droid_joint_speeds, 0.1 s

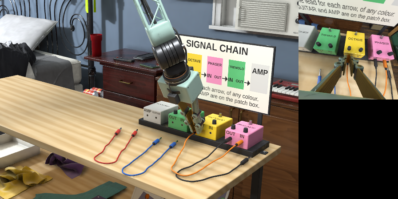R joints -40 49 107 -98 -23 52, 610 650 72, 0 51 -86, 100 0 0, 12. Torso joints 155. Camera 1455 -648 640, -61 74 -29, 77 64 1

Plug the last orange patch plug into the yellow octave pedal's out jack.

[0.01, 0.00, 0.01, 0.01, 0.00, -0.02, 0.84, 0.000]
